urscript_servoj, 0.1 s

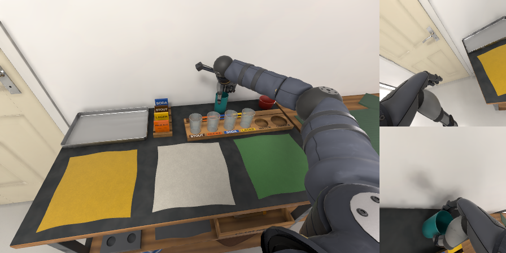R joints 79 56 -79 72 48 -78 74, 647 -500 76, 0 0 -100, 58 -82 0, 52, tips 15 13 124, 23 80 125, 6 80 125, -10 41 59, -21 40 54. L joints 36 68 0 118 70 -99 26, 465 396 226, 0 0 -100, -100 0 0, 96, tips 15 12 123, 21 -106 124, 4 -106 125, -13 -107 122, -28 -104 102. Torso joints 607. Base. Head -29 43. Camera 123 -40 523, 64 -35 -68, -48 -88 0
servoj([1.3798, 0.9709, -1.3735, 1.2504, 0.8403, -1.3670, 1.2891]) # right
rq_move(118) # right
set_thumb([0.015, 0.013, 0.124]) # right
set_index([0.023, 0.080, 0.125]) # right
set_middle([0.006, 0.080, 0.125]) # right
set_ring([-0.010, 0.041, 0.059]) # right
set_little([-0.021, 0.040, 0.054]) # right
servoj([0.6210, 1.1813, 0.0006, 2.0642, 1.2133, -1.7301, 0.4597]) # left
rq_move(0) # left
set_thumb([0.015, 0.012, 0.123]) # left
set_index([0.021, -0.106, 0.124]) # left
set_middle([0.004, -0.106, 0.125]) # left
set_ring([-0.013, -0.107, 0.122]) # left
set_little([-0.028, -0.104, 0.102]) # left
set_torso([0.607])
set_base([0.000, 0.000, 0.0000])
set_head([-0.5009, 0.7519])

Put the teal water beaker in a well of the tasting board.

servoj([1.3840, 0.9710, -1.3713, 1.2509, 0.8415, -1.3720, 1.2855]) # right
rq_move(156) # right
set_thumb([0.015, 0.024, 0.123]) # right
set_index([0.023, 0.074, 0.124]) # right
set_middle([0.006, 0.075, 0.124]) # right
set_ring([-0.010, 0.042, 0.057]) # right
set_little([-0.021, 0.041, 0.052]) # right
set_head([-0.4996, 0.7519])
